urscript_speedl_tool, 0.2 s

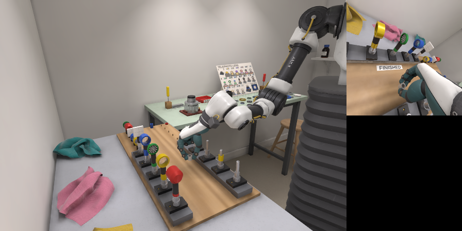R 48 384 636, 0 100 0, -97 0 25, 10, tips 15 34 124, 24 60 125, 7 59 126, -10 43 56, -22 42 51. Base. Camera 459, -1 34 94, 100 4 0

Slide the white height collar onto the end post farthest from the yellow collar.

speedl(in_tool([-0.003, -0.001, -0.001, 0.00, 0.00, 0.00]), a=5)
rq_move(255)
set_thumb([0.000, 0.000, 0.000])
set_index([0.000, 0.000, 0.000])
set_middle([0.000, 0.000, 0.000])
set_ring([0.000, 0.000, 0.000])
set_little([0.000, 0.000, 0.000])
set_base([-0.062, -0.191, 0.11])
